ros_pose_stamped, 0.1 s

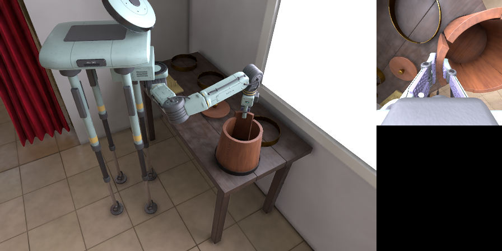R 664 -217 232, 4 10 -99, -31 -94 -11, 13. Base. Camera 293 -1200 1103, 7 72 -69, 100 -8 1
pose: {position: {x: 0.6643, y: -0.2174, z: 0.2322}, orientation: {x: -0.986, y: 0.159, z: -0.010, w: 0.055}}
gripper: {position: 0.0128}
base: {forward: 0.0000, left: 0.0000, turn_left: 0.000}

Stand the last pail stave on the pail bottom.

pose: {position: {x: 0.6627, y: -0.2239, z: 0.2275}, orientation: {x: -0.985, y: 0.163, z: -0.010, w: 0.055}}
gripper: {position: 0.0000}
